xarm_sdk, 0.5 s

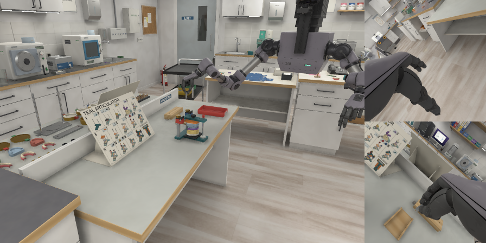R 549 -562 224, 11 -9 -99, 50 -85 13, 3, tips 15 36 124, 21 54 125, 5 53 125, -12 43 55, -28 40 51. L 470 361 214, 0 0 -100, -98 17 0, 96, tips 15 10 124, 26 -103 125, 5 -104 125, -11 -40 66, -27 -37 59. Base. Camera 1819 441 650, -72 -59 -37, -63 77 0
right.set_servo_cartesian([548.5, -562.1, 223.8, 172.5, -2.6, 30.9])
right.set_gripper_position(22)
right.move_thumb(15.2, 35.8, 124.1)
right.move_index(21.0, 53.6, 125.2)
right.move_middle(5.0, 53.0, 125.4)
right.move_ring(-11.8, 42.8, 55.3)
right.move_little(-27.8, 40.2, 50.6)
left.set_servo_cartesian([469.7, 360.6, 214.2, -179.8, 0.1, -100.1])
left.set_gripper_position(850)
left.move_thumb(14.8, 10.0, 123.7)
left.move_index(25.7, -103.3, 124.8)
left.move_middle(5.0, -104.0, 125.4)
left.move_ring(-11.3, -40.0, 65.7)
left.move_little(-27.0, -37.4, 59.4)
base.move(0.0, 0.0, 0.0)

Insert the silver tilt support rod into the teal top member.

right.set_servo_cartesian([638.3, -430.0, 223.3, 167.6, -2.0, 63.8])
right.set_gripper_position(0)
right.move_thumb(16.2, 49.7, 119.2)
right.move_index(20.0, 46.5, 122.1)
right.move_middle(5.0, 46.2, 121.8)
right.move_ring(-11.7, 42.9, 55.2)
right.move_little(-27.6, 40.3, 50.5)
left.set_servo_cartesian([469.5, 360.1, 213.9, -179.8, -0.1, -100.1])
left.move_thumb(14.9, 10.2, 123.8)
left.move_index(25.8, -103.3, 124.8)
left.move_middle(5.0, -104.5, 125.4)
left.move_ring(-11.4, -40.0, 65.8)
left.move_little(-27.4, -37.8, 59.0)
base.move(0.3, -0.1, 0.0)
